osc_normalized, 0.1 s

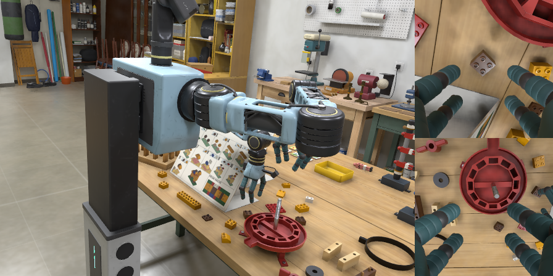R 359 -287 1102, 0 0 -100, 0 100 0, 47, tips 19 -31 131, 19 31 131, -19 31 131, -19 -31 131. L 410 -95 882, 0 1 -100, -95 -31 0, 47, tips 19 31 131, 19 -32 131, -19 -32 131, -19 31 131. Base. Camera -460 -901 1501, 58 74 -33, 80 -60 7

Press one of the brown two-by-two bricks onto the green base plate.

[0.000, 0.000, 0.000, 0.000, 0.000, 0.000, 0.16, 0.000, 0.000, 0.000, 0.000, 0.000, 0.000, 0.000, 0.000, 0.000, 0.000, 0.000, 0.000, 0.000, 0.000, 0.000, 0.000, 0.000, 0.000, 0.16, 0.000, 0.000, 0.000, 0.000, 0.000, 0.000, 0.000, 0.000, 0.000, 0.000, 0.000, 0.000, 0.000, 0.000, 0.000]
